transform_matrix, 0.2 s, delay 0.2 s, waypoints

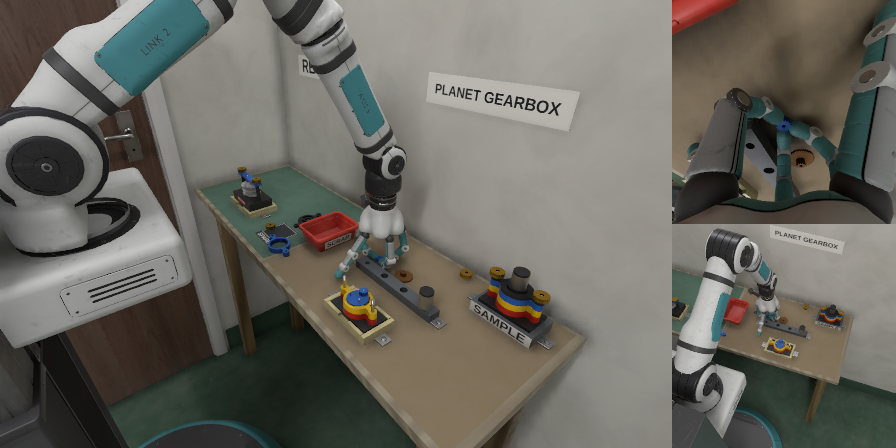R 583 -26 0, 0 0 -100, 31 -95 0, 13, tips 0 -15 133, 112 -37 130, 9 11 133, -8 12 133, -113 -37 129. Base. Camera 106 -549 511, 49 72 -50, 82 -57 -2
matrix: 0.950 0.311 -0.002 0.583 0.311 -0.950 -0.001 -0.026 -0.003 0.001 -1.000 0.000; gripper: 0.013; thumb: 0.000 -0.015 0.133; index: 0.112 -0.037 0.130; middle: 0.009 0.011 0.133; ring: -0.008 0.012 0.133; little: -0.113 -0.037 0.129
base: 0.000 0.000 0.000

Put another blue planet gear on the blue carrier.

matrix: 0.949 0.316 -0.005 0.583 0.316 -0.949 -0.003 -0.027 -0.006 0.001 -1.000 0.000; gripper: 0.000; thumb: 0.000 -0.008 0.128; index: 0.107 -0.035 0.135; middle: 0.005 0.006 0.128; ring: -0.005 0.007 0.128; little: -0.107 -0.034 0.135
base: 0.001 -0.001 0.000
